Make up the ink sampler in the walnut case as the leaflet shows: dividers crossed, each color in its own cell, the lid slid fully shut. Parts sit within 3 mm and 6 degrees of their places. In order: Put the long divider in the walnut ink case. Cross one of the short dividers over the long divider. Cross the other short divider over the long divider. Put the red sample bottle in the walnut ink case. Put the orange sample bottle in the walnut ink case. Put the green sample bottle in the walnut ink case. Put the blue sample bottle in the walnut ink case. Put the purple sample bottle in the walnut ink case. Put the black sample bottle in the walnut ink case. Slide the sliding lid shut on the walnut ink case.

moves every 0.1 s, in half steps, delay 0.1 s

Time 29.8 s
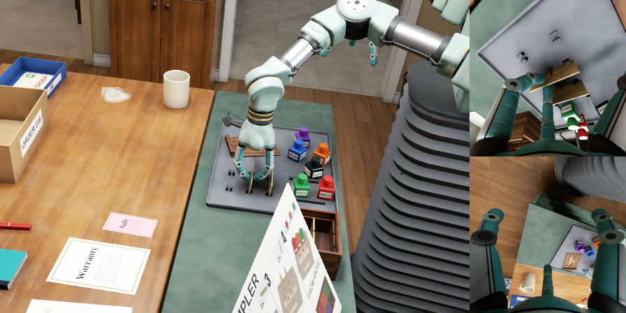C534 R600653627500600500474500403142t500418647i571541647m429541647e632604689 L529697525499600493509507599076t500612626i511493646m488493646e582603561

Li489506493m512507493
Li485505490m515505490
hold
Li485502491m515502491
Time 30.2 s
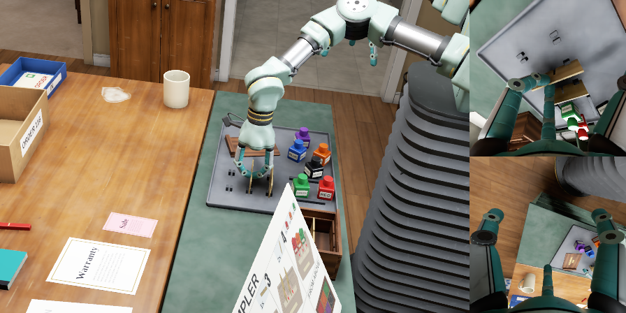C534 R600653627500600500474500403142t500418647i571541647m429541647e632604689 L529697525499600493509507599068t500612626i507500643m493500643e582603561

hold
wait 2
L502474498
L502450498e505468497
L502422498500492500500
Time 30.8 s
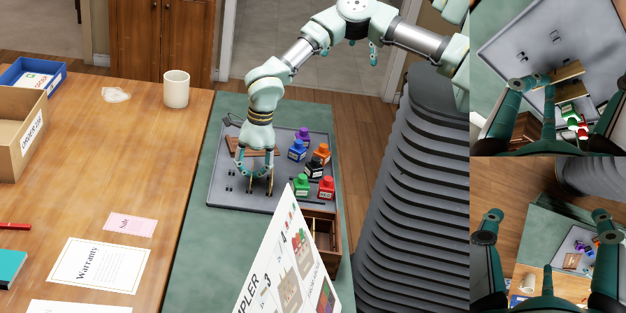C534 R600653627500600500474500403142t500418647i571541647m429541647e632604689 L529697525499600493509507599067t500612626i507501642m493501642e582603561

L503406496500484500500
L506402491502472500500
L512408480502462502500
L522426461502454502500
